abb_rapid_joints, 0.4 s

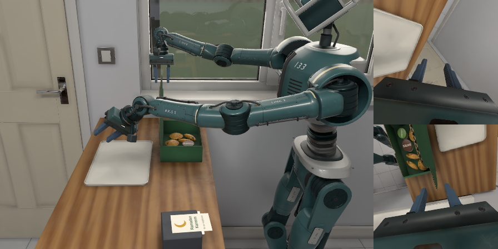R joints 81 31 -36 35 -126 110 -95, 602 -395 261, -1 19 -98, 100 1 -1, 44. L joints 80 9 -79 38 63 -39 -41, 781 84 213, 74 -23 -64, 68 33 66, 43. Torso joints 497. Base. Camera 507 1181 765, -1 -91 -42, -100 1 1
T_ROB_R: MoveAbsJ [80.6,31.1,-35.8,35.1,-125.8,110.3,-95.2], vmax, fine, tool0;
T_ROB_R: g_MoveTo 44.0;
T_ROB_L: MoveAbsJ [79.8,8.8,-78.9,37.8,62.9,-38.7,-41.5], vmax, fine, tool0;
T_ROB_L: g_MoveTo 43.0;
Set_torso [497.3];
Set_base [0.0,0.0,0.0];

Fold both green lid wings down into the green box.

T_ROB_L: MoveAbsJ [78.4,12.8,-74.3,43.5,81.5,-48.5,-51.6], vmax, fine, tool0;
